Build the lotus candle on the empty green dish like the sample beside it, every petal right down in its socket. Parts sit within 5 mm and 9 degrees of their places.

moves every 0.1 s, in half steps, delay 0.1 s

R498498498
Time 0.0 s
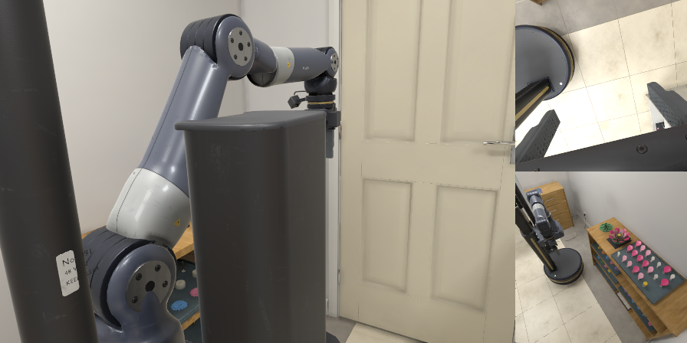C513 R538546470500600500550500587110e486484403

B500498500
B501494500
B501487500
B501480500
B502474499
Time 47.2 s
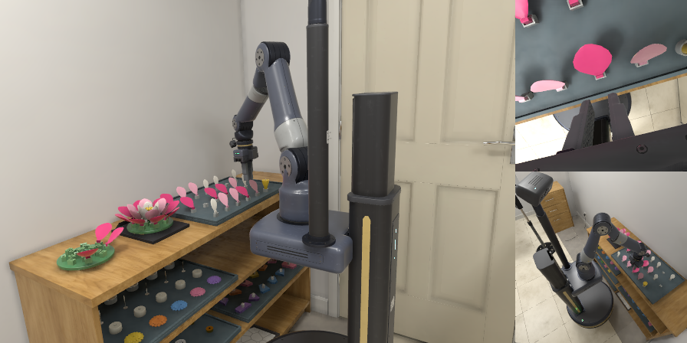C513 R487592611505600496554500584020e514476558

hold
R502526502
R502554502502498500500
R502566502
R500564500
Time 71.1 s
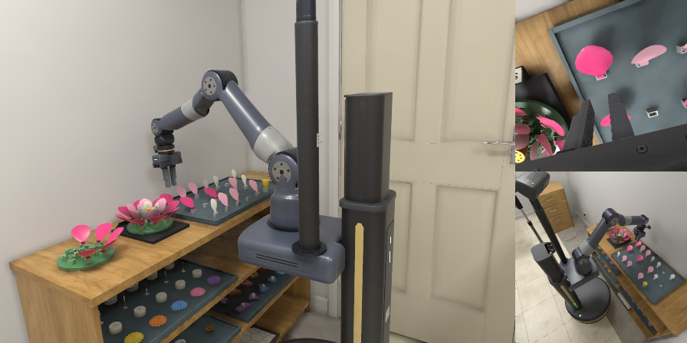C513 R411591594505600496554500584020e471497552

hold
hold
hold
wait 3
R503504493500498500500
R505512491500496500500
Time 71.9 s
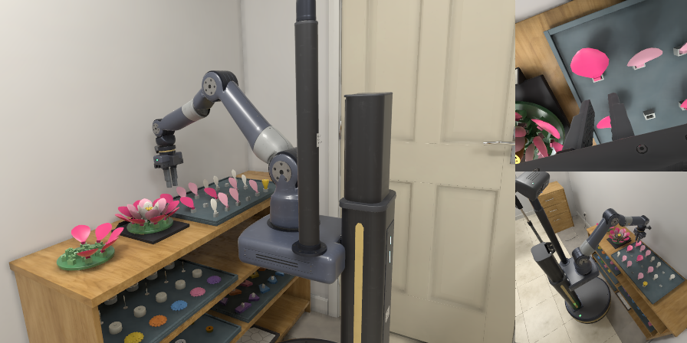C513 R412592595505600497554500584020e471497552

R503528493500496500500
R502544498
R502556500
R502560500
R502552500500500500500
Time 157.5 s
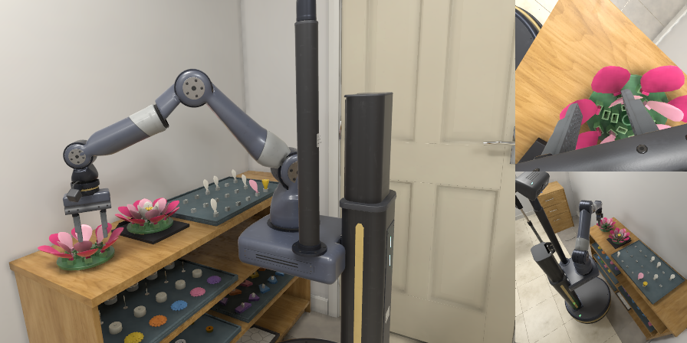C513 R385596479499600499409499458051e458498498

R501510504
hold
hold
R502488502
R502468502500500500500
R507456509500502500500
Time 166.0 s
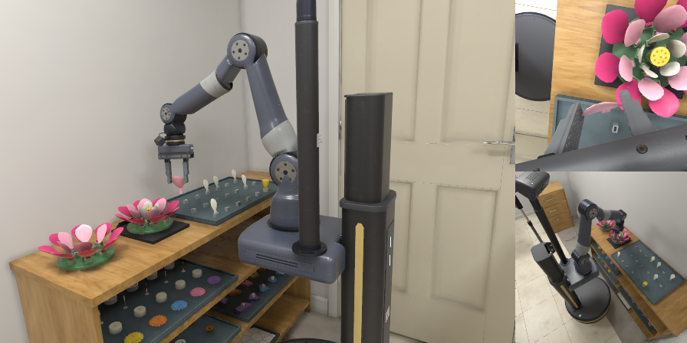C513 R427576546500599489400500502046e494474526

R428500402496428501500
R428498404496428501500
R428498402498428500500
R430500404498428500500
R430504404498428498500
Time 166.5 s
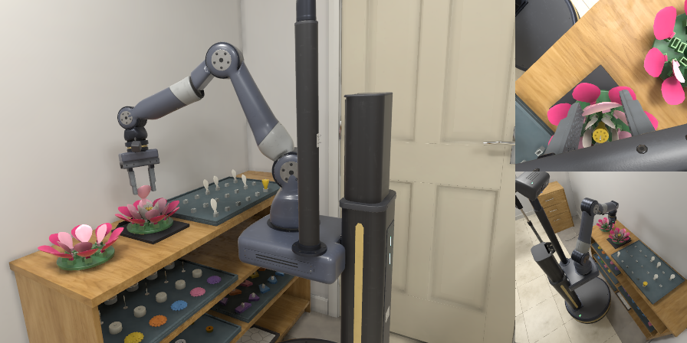C513 R407576520509599490422501437046e478481518

R431508408498428498500
R436516415498432498500
R446524428498440500500
R461524447498454500500
R477520467498468500500
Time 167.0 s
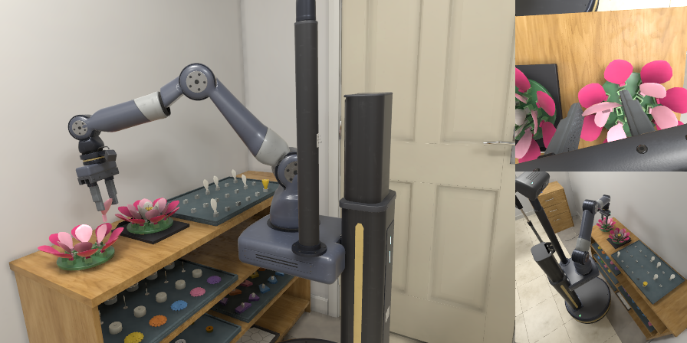C513 R387581494515599498481501402046e457498505

R490510485
hold
hold
R502498502500500500500
hold
hold
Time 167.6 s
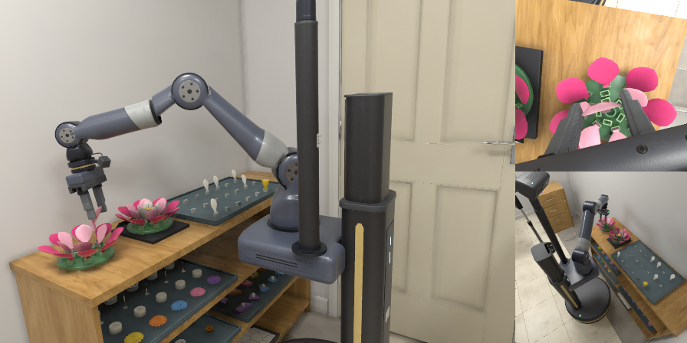C513 R385583491516599499491500400046e456500504

hold
hold
R504498501
hold
R504498501
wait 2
R503526504500500502500
R505554505501500504500
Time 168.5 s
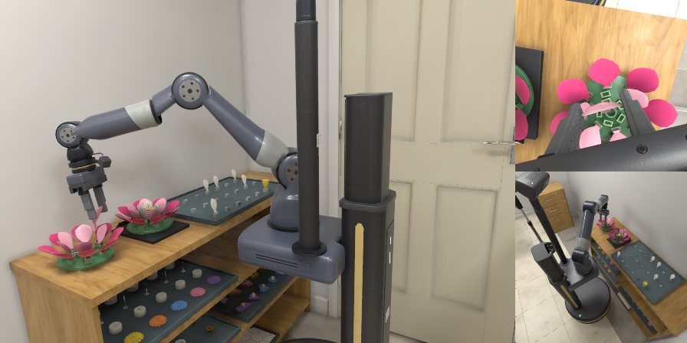C513 R385583491516599499490500400046e456500504

R505564503
R502556502
R502540502
R504522501
R504514499
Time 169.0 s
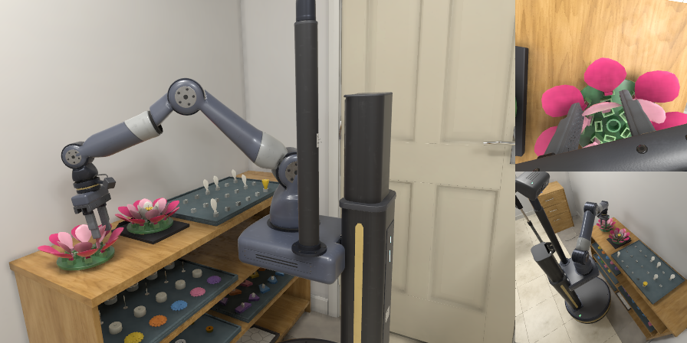C513 R386598492515599499491500400046e453504504

R502514500
R502514500
R502516502
R500516502
R500514502
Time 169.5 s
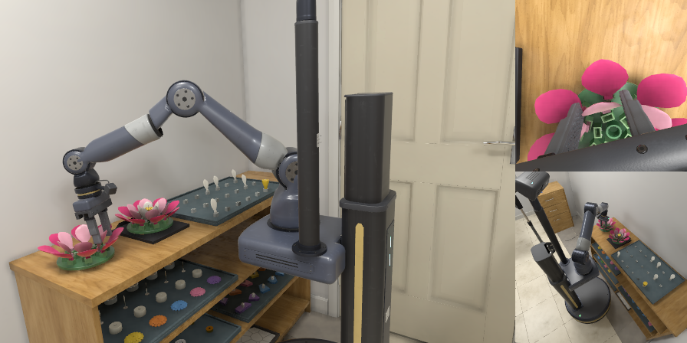C513 R386602492515599499491500400047e452505503

R500510502
R502506502
hold
hold
R502500502
R502498502500500500505
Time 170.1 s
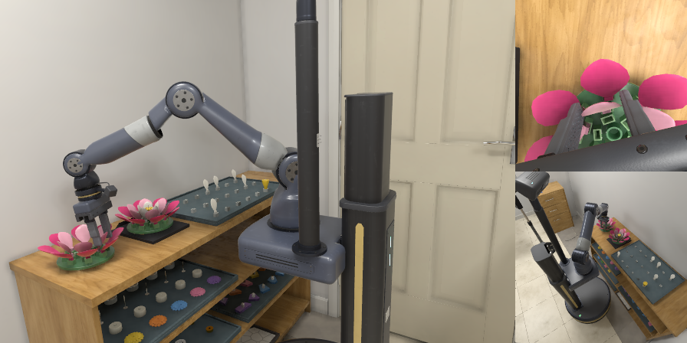C513 R386603492514599499491500400046e451506503

hold
R502496502
R504480501
R504462501
R502452500
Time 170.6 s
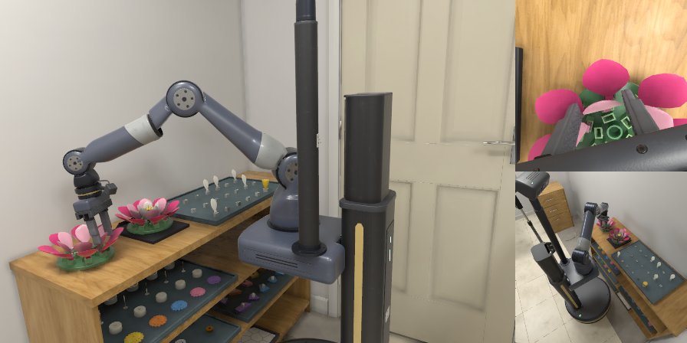C513 R386600492515599499491500400051e452505503

R502450502
R509450509500502500500
R518456522500508500497
R533470539500524502500
R548480559500540502500
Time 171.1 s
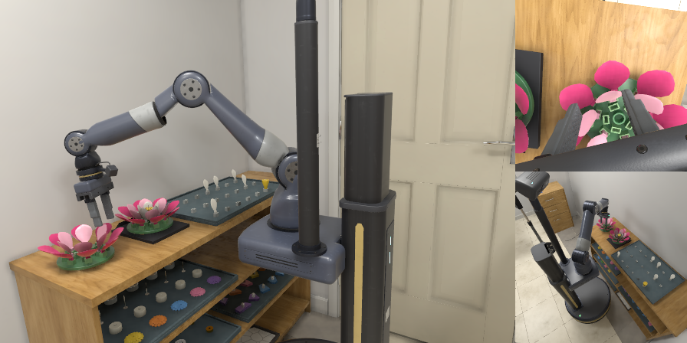C513 R388588495514599498486500401051e457499505

R563488579500552502500
R573494592500562502500
R578496599502568502497
R578498597502568502500
R576498597502568502497
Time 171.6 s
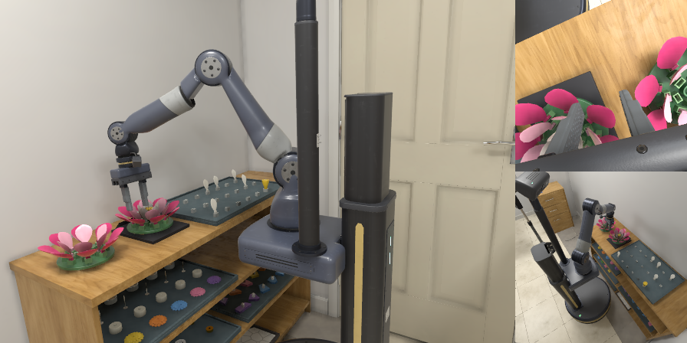C513 R406587518509599492436500423046e471485516

R576498599502568502500
R579498601504568499497
R579500601504568499500
R576500599504566499500
R577498601504566499500
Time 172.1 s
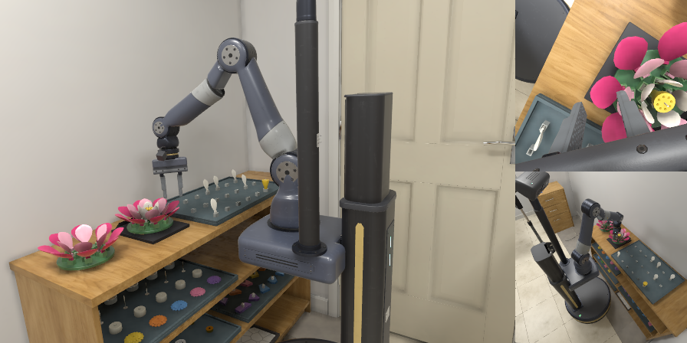C513 R428587545502600491402500478040e488477526

R577498601504568499500
R576500599504568499500
R574500600504566499500
R577498603504568497500
R577498603504568497500
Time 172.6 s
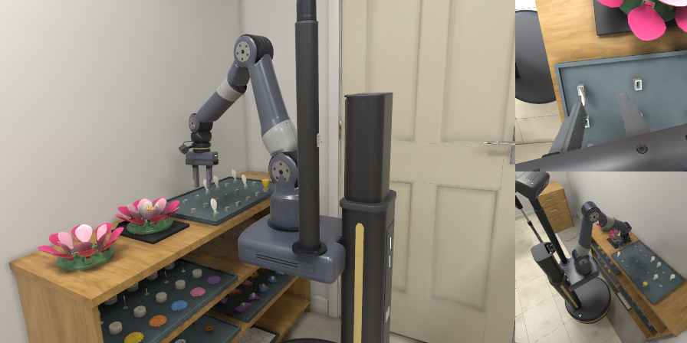C513 R449587572497600493409500541040e499474533

R577500603504566497500
R577500603502566498500
R577500601501568496500
R579500605503568495500
R577500601503566495500
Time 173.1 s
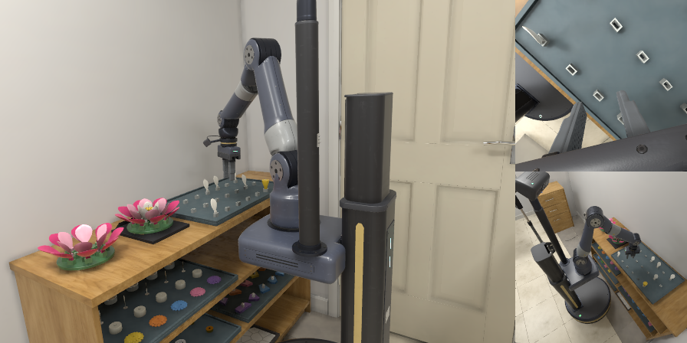C513 R472587602496600498458500591040e507476545

R577498601501568496500
R577500601501566496500
R577502603501566496500
R577506601501568496500
R569514588500564498500
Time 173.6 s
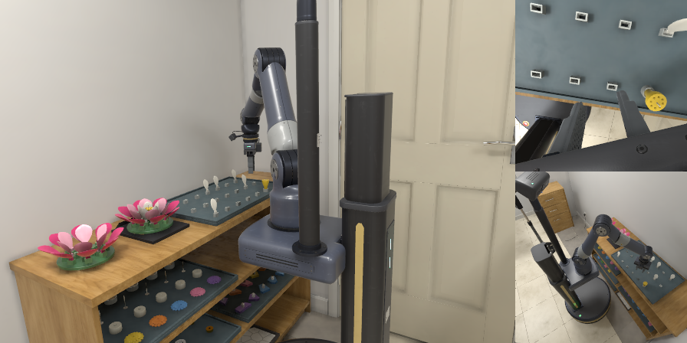C513 R492587627498600500514501599040e512481557

R561520577500558498500
R543518556500542498500
R528514534502528498500
R515508516502514498500
hold
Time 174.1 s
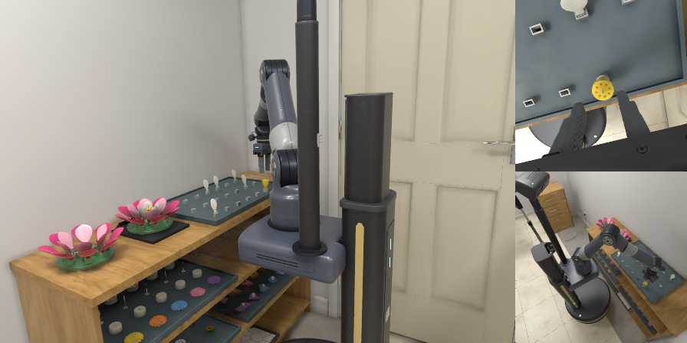C513 R505592642500600500554500584040e516489571

hold
hold
hold
hold
R497500496
hold
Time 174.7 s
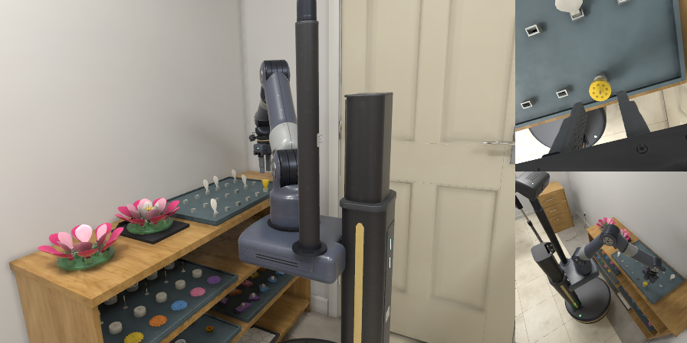C513 R505592643500600500554500584040e516489571

R498498498
hold
hold
R500522500500498500500
R500544500500496500500
R500550500
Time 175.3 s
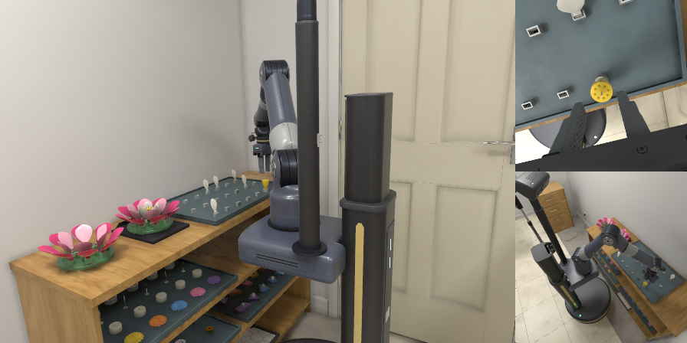C513 R504593643500600500553500585040e516490572

R500544500
R500530498
R500514498500500500488
hold
R502500498
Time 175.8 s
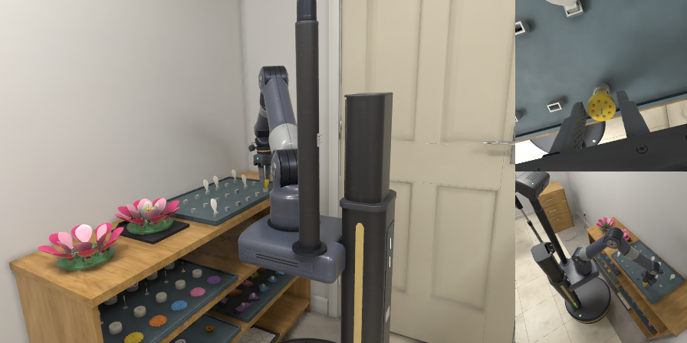C513 R504603643500600500552500585036e515494576

hold
R502498498
R500486500500500500496
R500470500
R500446498
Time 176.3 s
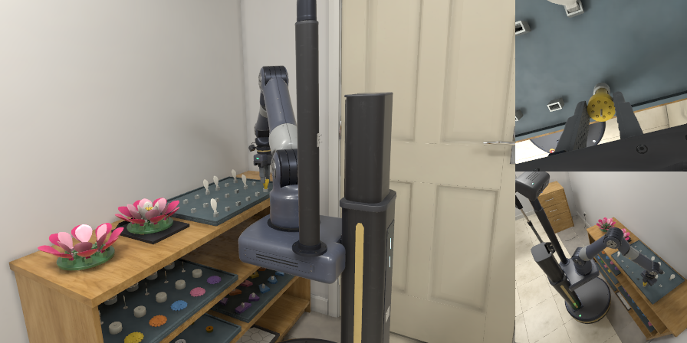C513 R504602643500600500552500585031e515493575

R499428496
R492416489
R482412478
R465430459
R450456439
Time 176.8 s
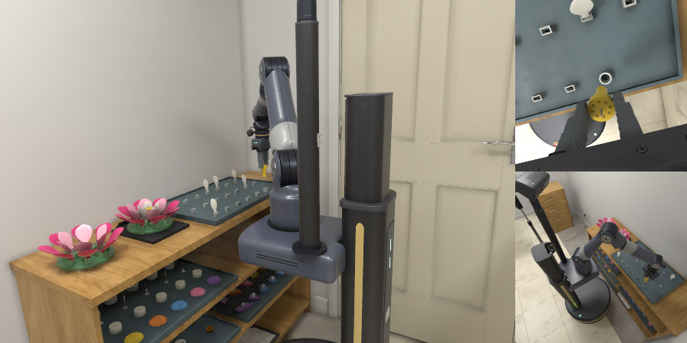C513 R502583641500600500552500585031e516486566

R431476420
R418490406500502500500
R413498400
R415498400
R415498398
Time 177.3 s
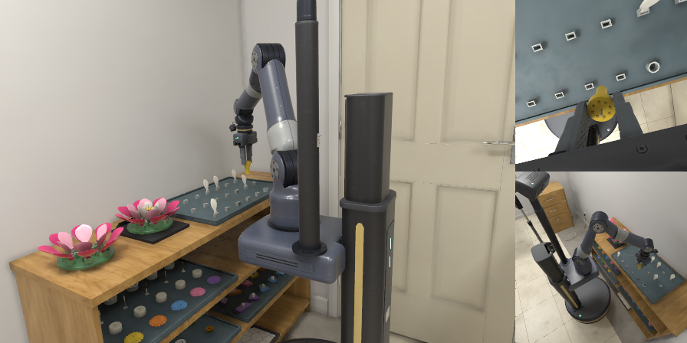C513 R483577619501600501553499585031e510477550

R413500400498502500500
R413500400
R414500402
R416500402498502502500
R413498400
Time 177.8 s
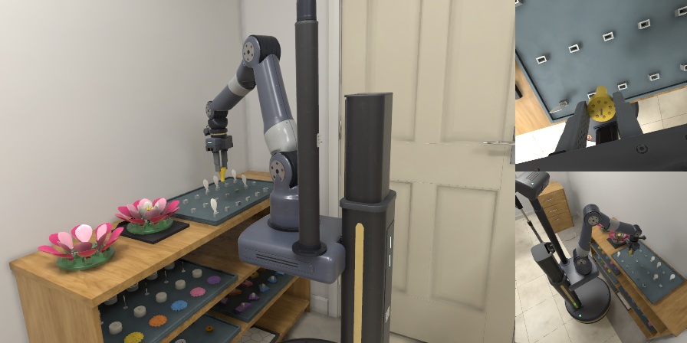C513 R457577590501600500554499584031e504473535

R413498400
R411500399
R414500402500502500500
R411500401
R414500402
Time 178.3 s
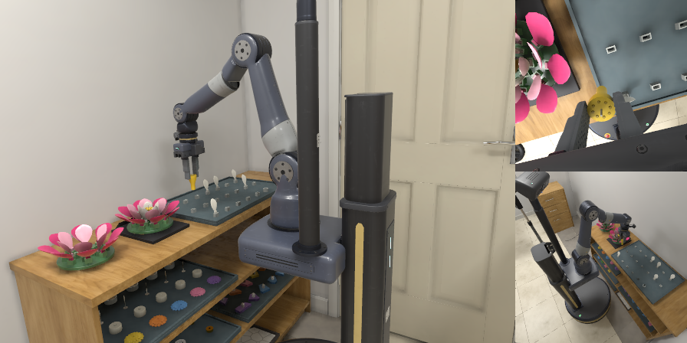C513 R433577562501600501555499583031e495474528

R414500402498502502500
R414500402
R414500402
R412500403
R411498401498502500500
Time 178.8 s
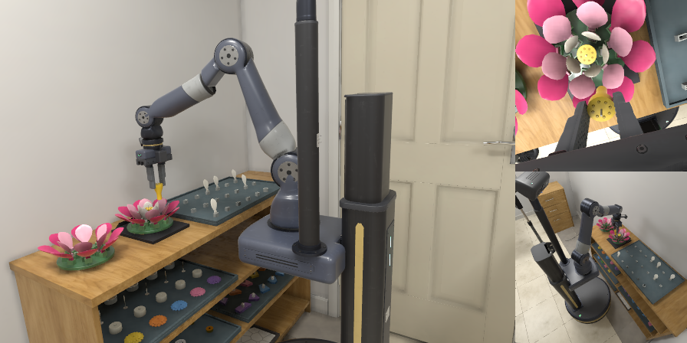C513 R411577538500600501556499583031e484478522

R414498402
R416500404
R416504402
R418508406500502502500
R424516413
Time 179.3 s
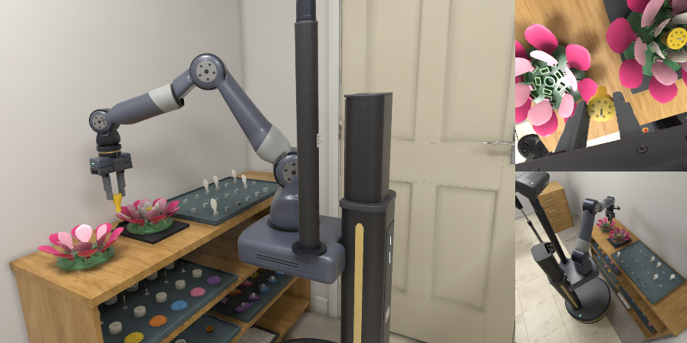C513 R387577511501600500557500582031e466489513

R434524425
R453524447
R470520466
R487510484
hold
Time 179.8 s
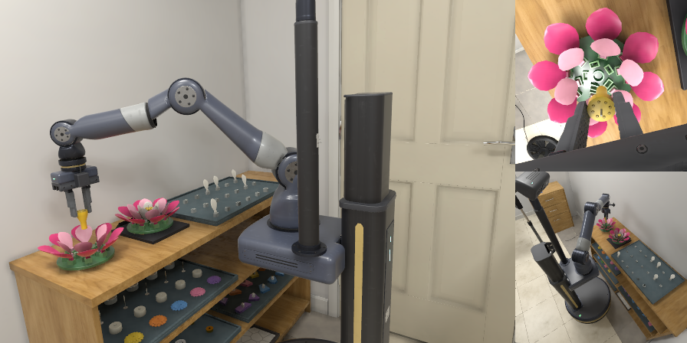C513 R371583493500600501558499582031e452504504

hold
hold
hold
hold
R505496503
hold
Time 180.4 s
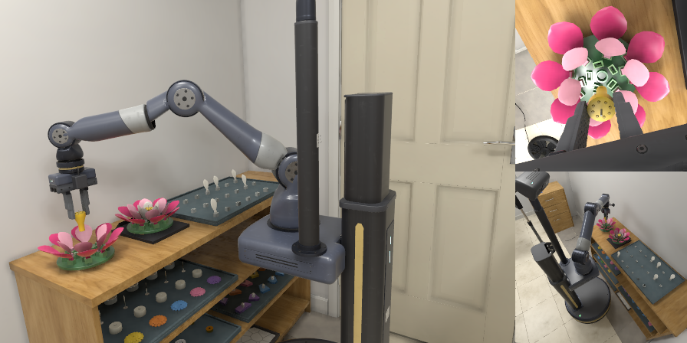C513 R370584493500600500558500582031e452505504

R505498503
hold
hold
R500526502498502500500
R497552505
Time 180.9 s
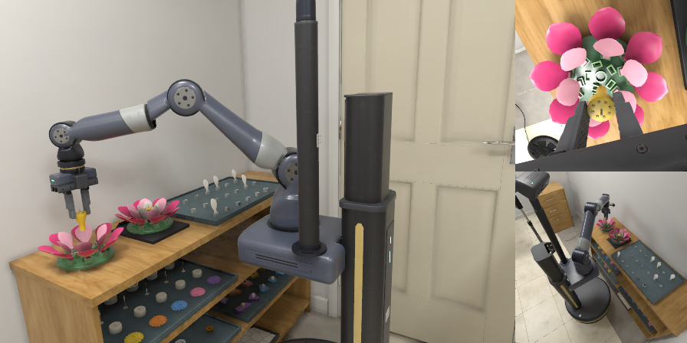C513 R371584493500600500558500582031e452504504

R499564504498502500500
R502558502
R502540502
R502522502
R502512500
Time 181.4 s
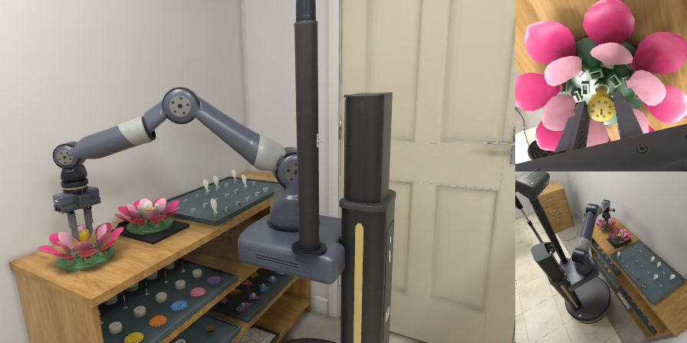C513 R370599494500600499559501581031e449509504

R502512500
R502514500
R502514502
R502512502
R502508502
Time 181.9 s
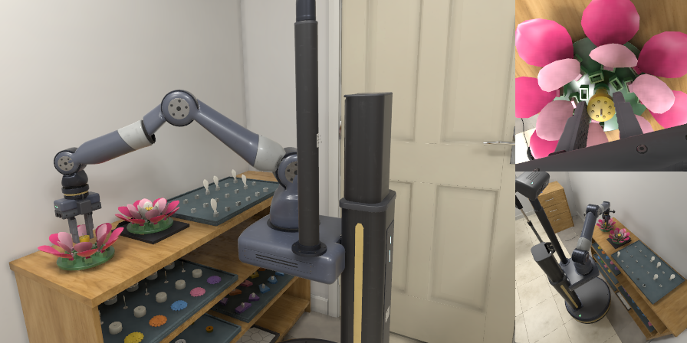C513 R370603493500600499559501581031e448511504

hold
R502506502
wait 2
R502502502
R502498502500500500510
R502498502500500500506
hold
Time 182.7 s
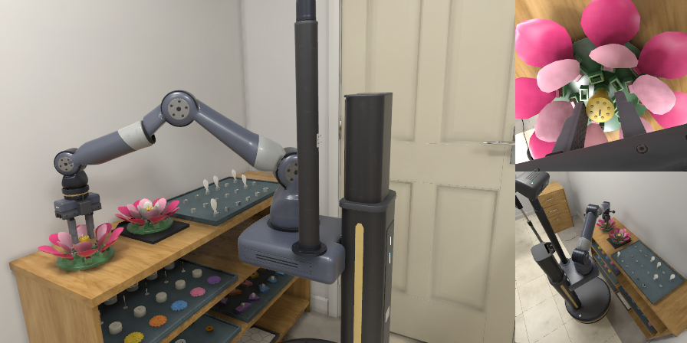C513 R370603494500600499559501581040e448511504

hold
R502494502
R502480502
R502464500
R502452500
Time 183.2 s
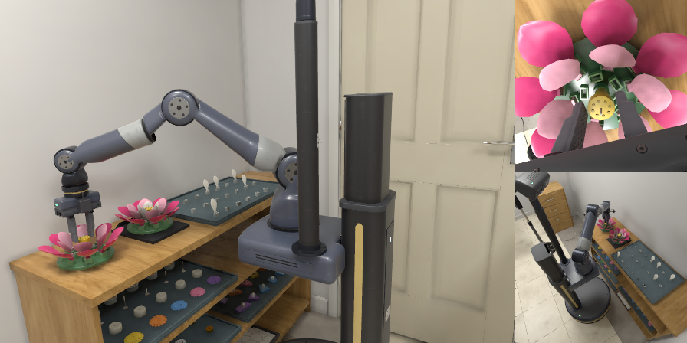C513 R370599494500600499559501581037e449510504

R504448501
R508450511
R516460524500500500503
R531470546
R544480564
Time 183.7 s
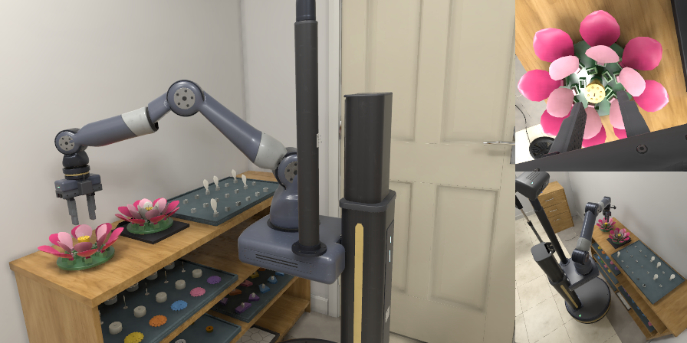C513 R372588497500600499559501581040e452504506

R558488588
R567494603500498500500
R572496608
R572498608
R572498608
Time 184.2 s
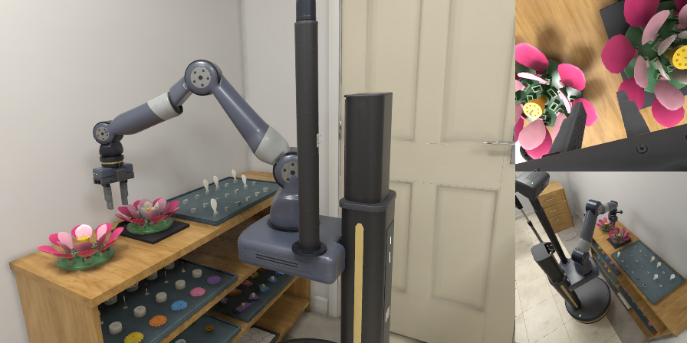C513 R389586523499600499558502581040e464491517

R572498610
R572498608502498498500
R572498610
R572498610
R572498610500498500500
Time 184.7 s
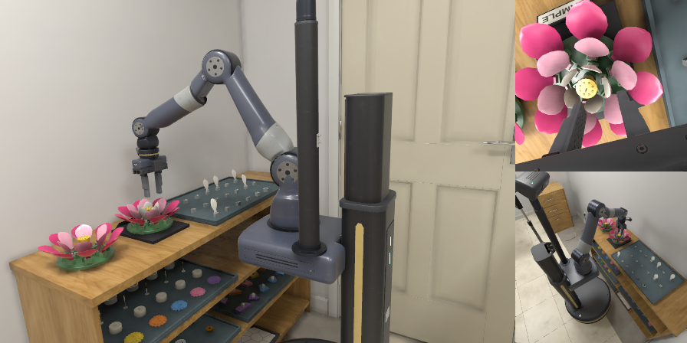C513 R408586553500600499557501582040e476484529

R572500608
R570500608
R569498607
R572498610
R572500608
